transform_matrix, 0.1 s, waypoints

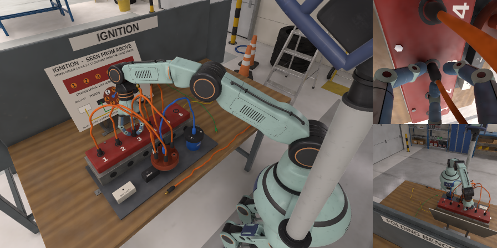R 589 214 974, -23 19 -95, -73 62 30, 28, tips 0 -22 147, 19 11 146, -19 11 147. Base. Camera 31 580 1621, 43 -58 -69, -80 -60 1
matrix: -0.645 -0.728 -0.233 0.589 -0.764 0.617 0.188 0.214 0.006 0.299 -0.954 0.974; gripper: 0.028; thumb: 0.000 -0.022 0.147; index: 0.019 0.011 0.146; middle: -0.019 0.011 0.147
base: 0.000 0.000 0.000

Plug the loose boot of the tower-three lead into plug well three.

matrix: -0.645 -0.728 -0.232 0.595 -0.764 0.617 0.188 0.208 0.006 0.298 -0.954 0.987; index: 0.020 0.012 0.146
